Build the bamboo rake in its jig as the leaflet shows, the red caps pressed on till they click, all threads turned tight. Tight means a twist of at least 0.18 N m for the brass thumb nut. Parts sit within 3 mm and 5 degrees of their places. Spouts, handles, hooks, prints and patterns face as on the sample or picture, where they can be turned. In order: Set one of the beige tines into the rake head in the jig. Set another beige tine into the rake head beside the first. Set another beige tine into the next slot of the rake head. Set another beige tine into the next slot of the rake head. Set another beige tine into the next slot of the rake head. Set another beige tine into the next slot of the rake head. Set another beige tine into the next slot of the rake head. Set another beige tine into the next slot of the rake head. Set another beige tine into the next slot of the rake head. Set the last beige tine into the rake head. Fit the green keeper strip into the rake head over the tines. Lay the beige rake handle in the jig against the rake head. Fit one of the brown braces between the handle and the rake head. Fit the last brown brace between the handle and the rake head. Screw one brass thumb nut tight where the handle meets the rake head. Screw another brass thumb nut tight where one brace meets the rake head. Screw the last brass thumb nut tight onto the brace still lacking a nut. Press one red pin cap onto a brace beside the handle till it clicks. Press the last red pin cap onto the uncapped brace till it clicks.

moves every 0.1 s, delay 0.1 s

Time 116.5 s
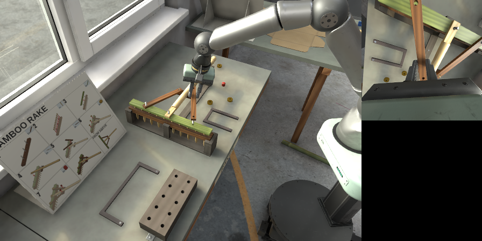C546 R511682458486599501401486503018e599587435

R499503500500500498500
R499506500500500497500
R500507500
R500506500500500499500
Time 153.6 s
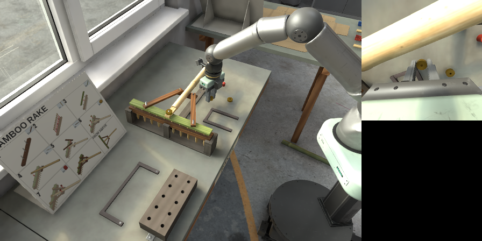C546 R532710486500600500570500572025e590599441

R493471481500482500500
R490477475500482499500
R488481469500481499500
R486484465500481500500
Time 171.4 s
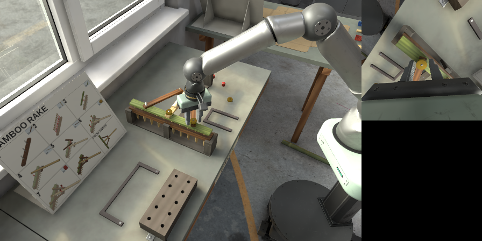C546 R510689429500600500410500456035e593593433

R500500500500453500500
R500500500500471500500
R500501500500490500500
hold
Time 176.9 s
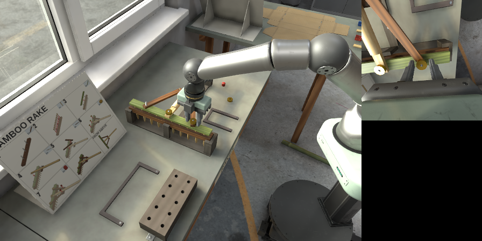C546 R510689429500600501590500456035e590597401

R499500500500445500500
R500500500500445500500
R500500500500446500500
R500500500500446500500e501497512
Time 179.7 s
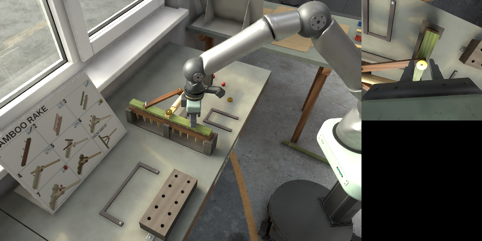C546 R510689429500600501493501400033e593595441

hold
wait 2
R500500500500524500500
R500500500500547500500
R500500500500554500500
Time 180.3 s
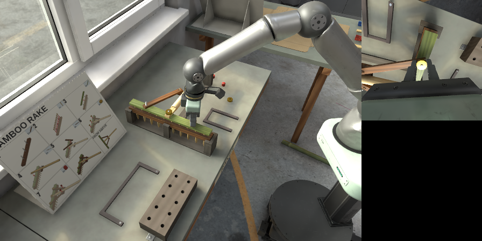C546 R510689429500600500479501402023e593595440

R500500500500554500500
R500500500500554500500
R500500500500555500500
R500500501500555500500
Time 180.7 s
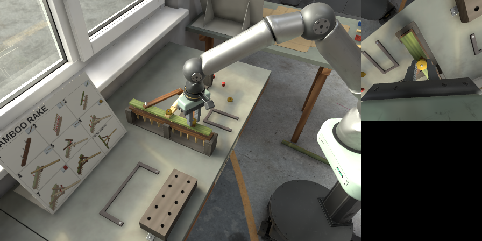C546 R510689429500600500414500450023e593593433

R500500501501554500500
R500500500501555500500
R500500500500555500500
R500500500500554500500
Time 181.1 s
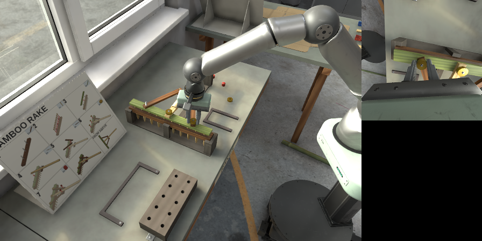C546 R510689429500600500405500531023e592592427

R500500500500554500500
R500500500500555500500
R500500500500555500500
R501500500500555499500
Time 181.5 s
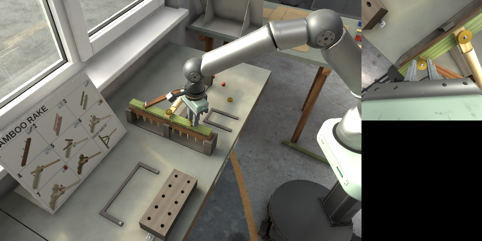C546 R510689429500600500459500591023e592592421

R501500500500555499500
R500500500500555500500
R500500500500554500500
R500500500500554500500
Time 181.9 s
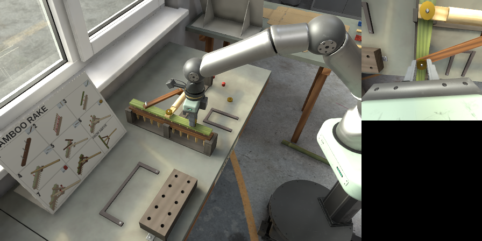C546 R510689429500600500541500591023e591593414

R500500500500554500500e498505481
R500500500500555500500
R500500499500555500500
R500500500500554500500
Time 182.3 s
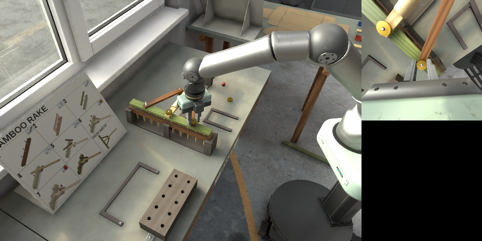C546 R510689429500600500591500541023e591595407

R500500500500554500500
R500500500500555500500
R500500500500555499500
R500500500500555499500
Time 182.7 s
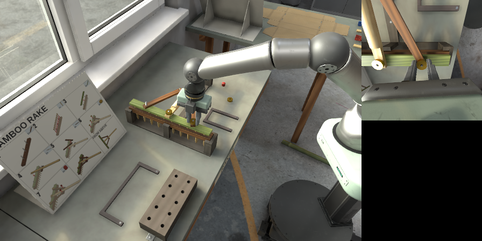C546 R510689429500600500587500450023e590597400

R500500500500555500500
R500500500500554500500
R500500500500550500500
R500500501500532500500
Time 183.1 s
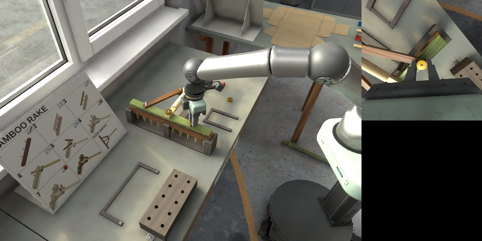C546 R510689429500600500521500402023e588601394

R500500501500511500512
hold
hold
hold
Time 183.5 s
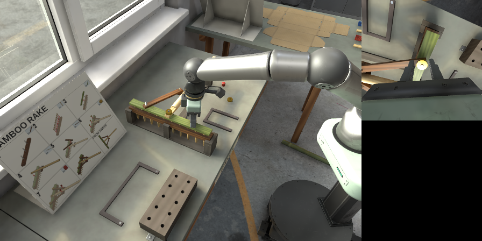C546 R510689429500600500493500400035e588602392

hold
hold
R500500500500477500500
R500500500500454500500
R500500500500446500500
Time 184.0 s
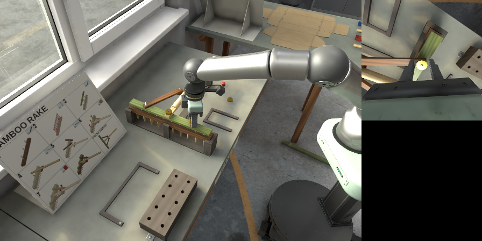C546 R510689429500600500517500401035e588602393

R500500499500445500500e502493511
R500500500500445500500
R500500500500445500500
R500500500500446500500
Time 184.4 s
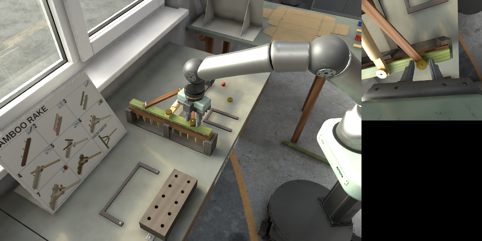C546 R510690429500600500585500447035e589598399

R500500500500446500500
R500500500500445500500
R500499500500445500500
R501500500500445500500
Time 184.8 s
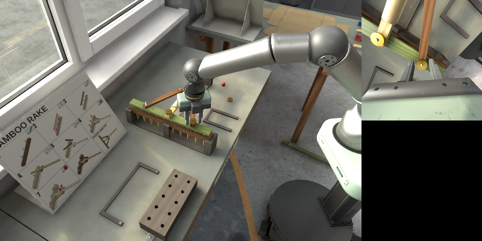C546 R510689429500600500598500517035e590595406

R500500500500446500500
R500500500500446500500
R500500500500446500500
R500500500500445500500
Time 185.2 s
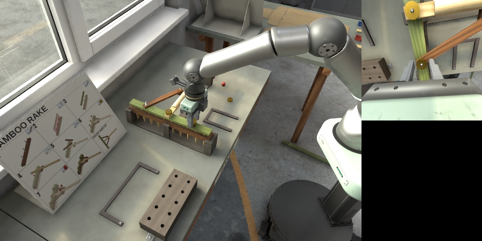C546 R510689429500600500544500590035e591593413

R500500500500445499500
R500500500500446499500
R500500500500446500500
R500500500500445500500
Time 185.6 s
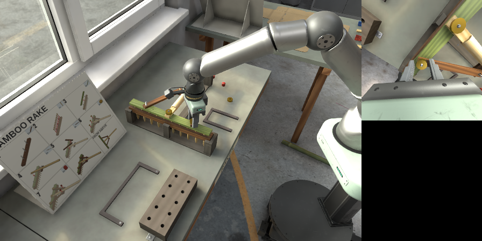C546 R510689429500600500463500593035e592593419

R500500500500445500500
R500500500500446500500
R500500500500446500500
R500500500499445500500e500501512
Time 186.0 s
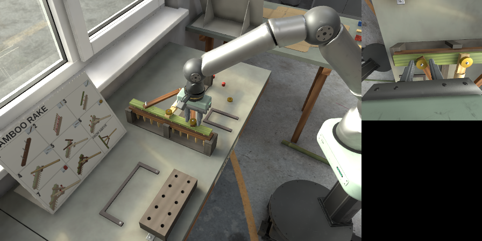C546 R510689429500600501410500544035e592592426

R500500500499445500500
R500500500500446500500
R500500500500446500500
R500500500500445500500
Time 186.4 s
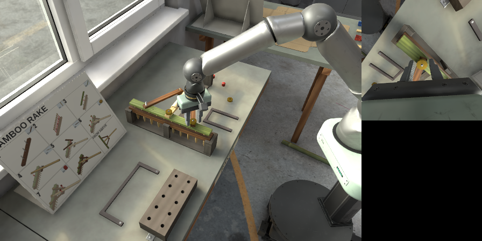C546 R510689429500600500412500453035e592593432

R500500500500445500500
R500501500500446500500
R500500500500450500500
R500500500500468500500
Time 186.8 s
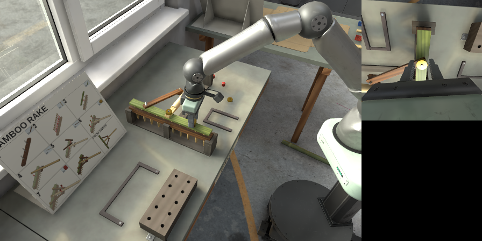C546 R510689429500600500475500403035e593595439

hold
hold
R500500500500500500465
hold
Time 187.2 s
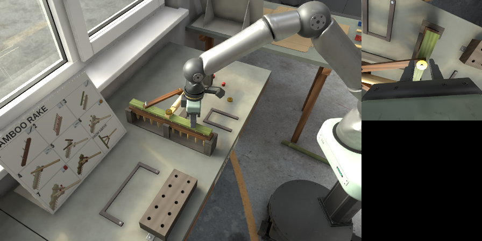C546 R510689429500600500493500400033e593595441

hold
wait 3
R500500500500523500500
R500500500500545500500
R500500500500552500500
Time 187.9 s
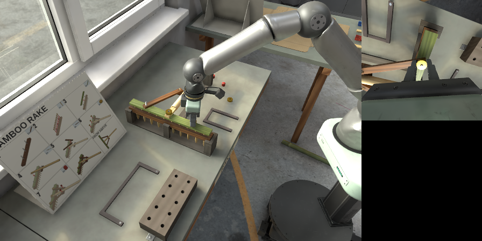C546 R510689429500600500480500402023e593595440

R500500500500552500500
R500500500500553500500
R500500500500553500500
R500500500500552500500
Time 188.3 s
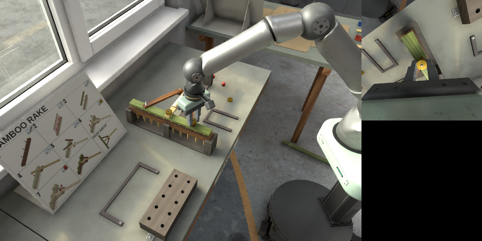C546 R510689429500600500415500447023e592593434

R500500500500552500500
R500500500501552500500
R500500500501553500500
R500500500500553500500
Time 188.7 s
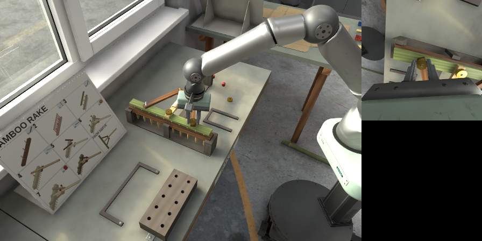C546 R510689429500600500401500514023e592592427

R500500500500552500500
R500500500500552500500
R500500500500552500500
R500500500500553500500
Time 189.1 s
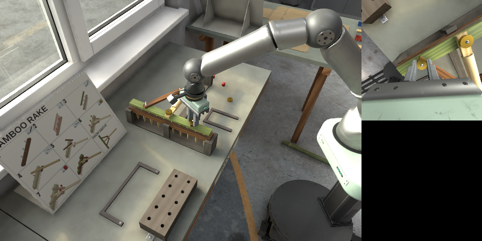C546 R510690429500600500450500586023e592592421

R501500500500553500500
R501500500500553500500
R500500500500552500500
R500500500500552500500e498504482
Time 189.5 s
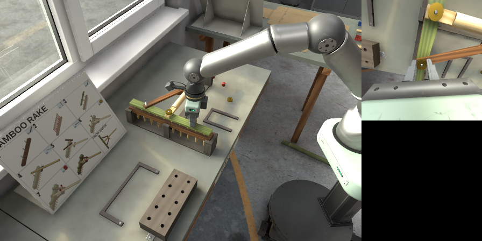C546 R510690429500600500528500596023e591593415

R500500500500553500500
R500500500500554500500
R500500501500554500500
R500500501500554500500
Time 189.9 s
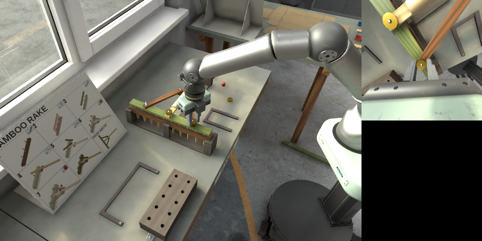C546 R510690429500600500588500548024e591594408

R500500500500554500500
R500500500500554500500
R500500500500553500500
R500500500500553500500
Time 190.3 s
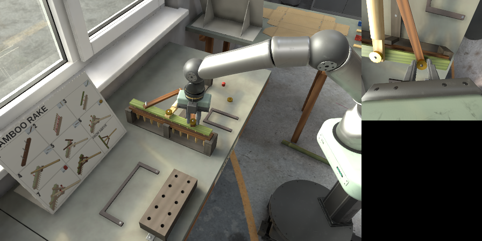C546 R510689429500600500595500469025e590597402

R500501500500550500500
R500501500500531500500
R500501500500510500500
hold
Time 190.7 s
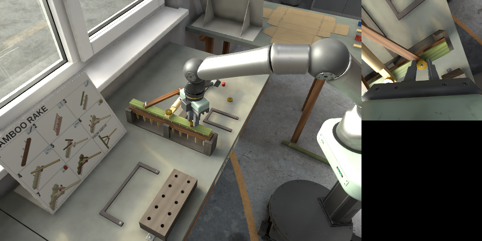C546 R510689429500600500556500417024e589599397

hold
R500501500500518500500
R500501500500536500500
R499500500500544500500
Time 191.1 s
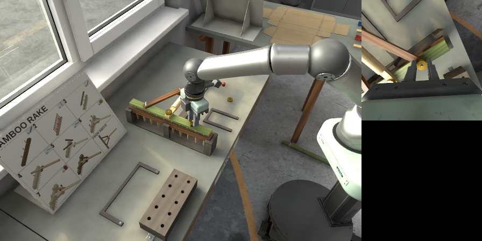C546 R510689429500600500546500411024e589600396

R499500501501541500500
R500500501501525500500
R500500501500509500500
hold
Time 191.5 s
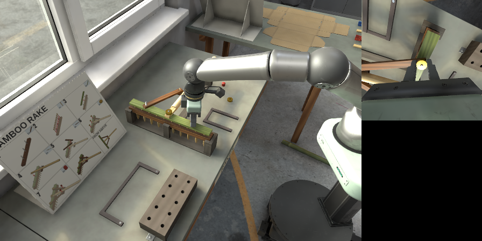C546 R510690429500600500494500400024e588602392

hold
R500500500500499500511
hold
hold
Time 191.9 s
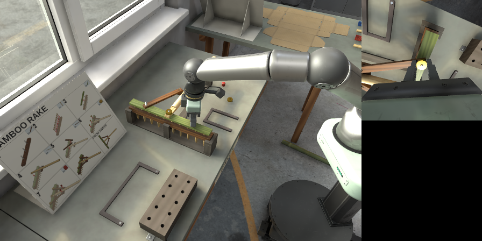C546 R510690429500600500492500400024e588603392

hold
R500500500500496500500
R500500500500478500500e500498502
R500500500500459500500
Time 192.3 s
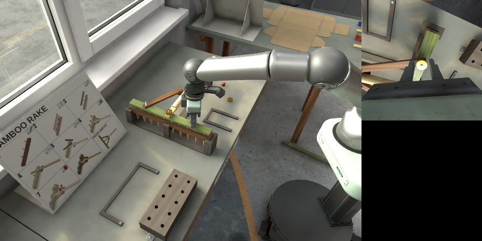C546 R510690429500600500495500400035e588602392

R500500500500451500500
R500500500500449500500
R500500500500448500500
R500500499500448500500
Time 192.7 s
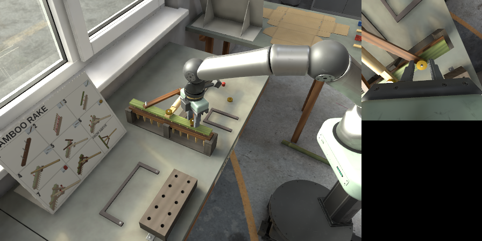C546 R510690429500600500560500420035e589599397

R500500500500449500500
R500500500500453500500
R500500500500471500500
R500500500500490500500
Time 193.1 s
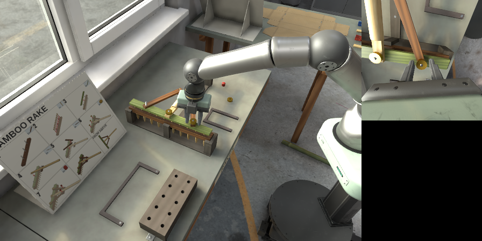C546 R510690429500600501599500484035e590596403

R500500500
R500500500500500500465
hold
hold
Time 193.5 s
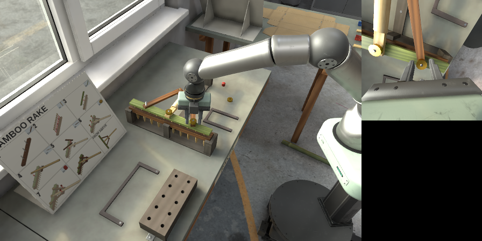C546 R510690429500600501600500493030e590596404

hold
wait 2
R500500500500512500500
R500500500500523500500
R500500500499527500500
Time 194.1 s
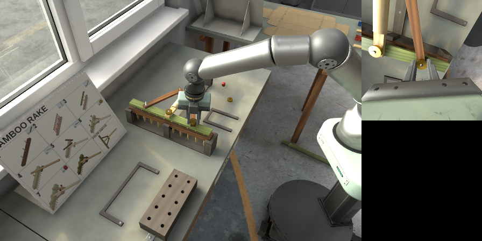C546 R510690429500600501599500486024e590596403

R500500501500527500500
R500500500500517500500
R500500499500507500500
hold
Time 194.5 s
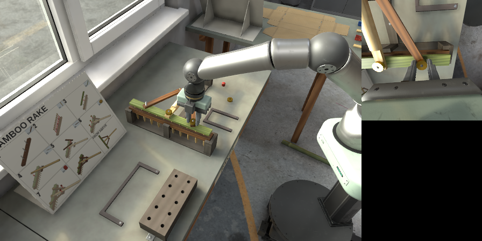C546 R510690429500600500589500455025e589597401

hold
R500500500500512500500
R500500500500524500500
R500500500500528500500
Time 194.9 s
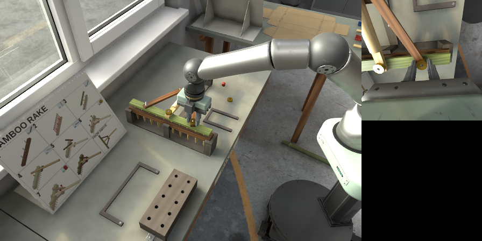C546 R510690429500600500585500447025e589597400

R500500500500526500500
R500500500500515500500
R500500500500505500500
hold
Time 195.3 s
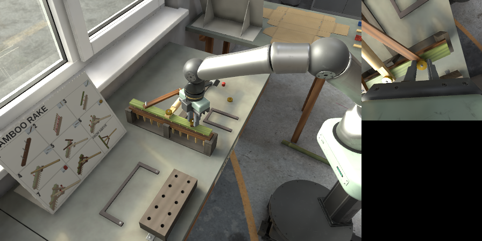C546 R510690429500600500562500421024e589599398

hold
R500500500500499500512
hold
hold
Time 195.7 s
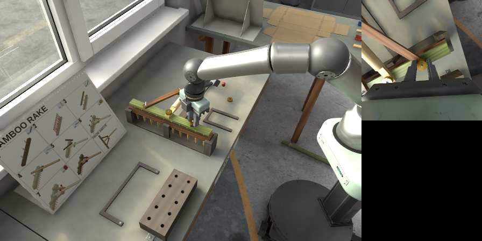C546 R510690429500600500561500421034e589599397

hold
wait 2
R500489501501499499500
R503480504502497498505
R511484514505494496500
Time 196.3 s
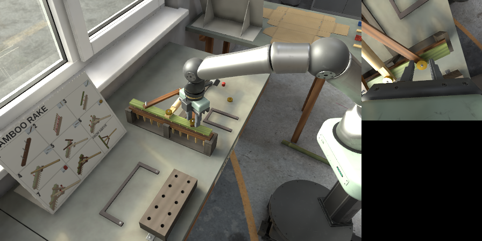C546 R510688429501600501562500421036e589598398

R519495527508491493500e503499497
R525507535509490493500
R528515539509491493500
R529517541510491494500
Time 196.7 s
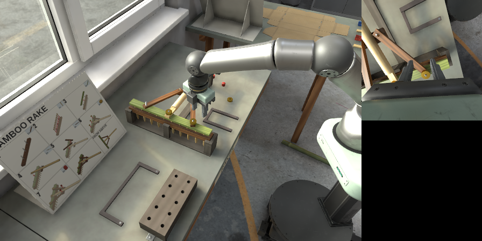C546 R518685439508599511571502430041e591597397

R529518541510490494500
R529518540509490494500
R528518541509491493500
R528517540510491493500
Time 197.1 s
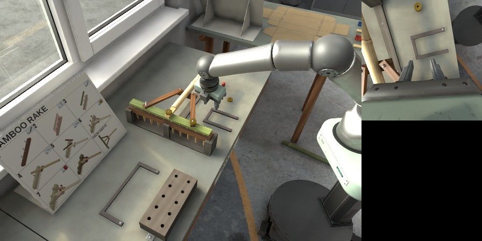C546 R531693457515595527581504441041e591597398

R528517540510491494500
R528517540509491494500
R528517541509491494500
R527516539509491494500
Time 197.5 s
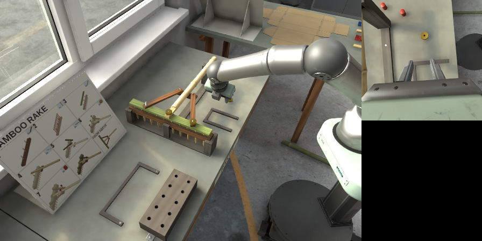C546 R544701475519589542589503454041e588600398

R525515535509491495500
R519511528507493496500
R513508519504496497500
R506504510502498499500
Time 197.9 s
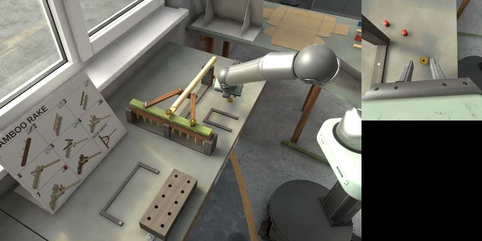C546 R554707490520581555594500466041e584605399

hold
hold
R500500499
R500502499
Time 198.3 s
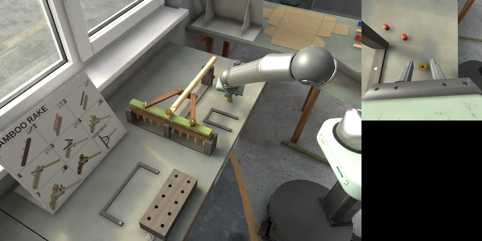C546 R556708493519580557595500468041e583606399

R500510500
R500518500
R500520500
R500518500
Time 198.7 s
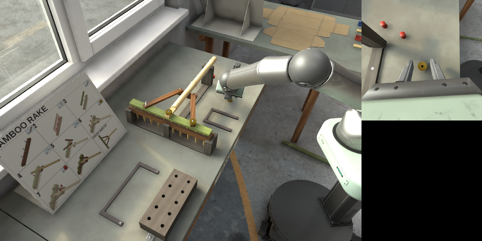C546 R556712493519580557595500468041e582609400

R500510500
R500503500
R500500500
R500500500500500500460
